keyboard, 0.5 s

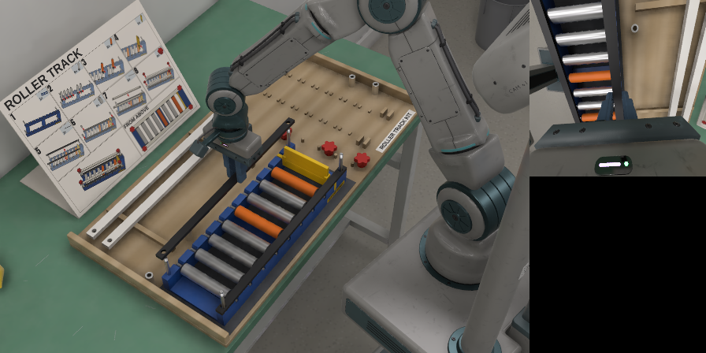R -98 1132 990, 2 100 -1, -81 2 59, 15. Base. Camera 2088, -3 76 65, 100 4 0

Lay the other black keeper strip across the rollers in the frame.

> f27 j1 x15
